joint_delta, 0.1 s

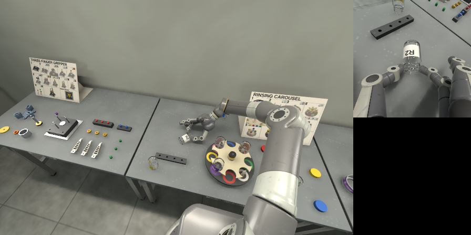R joints 19 74 42 74 -22 75 -62, 599 228 38, -40 60 -69, 72 67 16, 36, tips 0 -31 175, 30 97 176, 0 28 178, -30 95 176. Torso joints 748. Base. Camera 17 176 855, 64 17 -75, 25 -97 0

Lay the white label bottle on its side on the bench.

R498507497491497502496485t500507498i500500500m500490497r500500500 B500500500
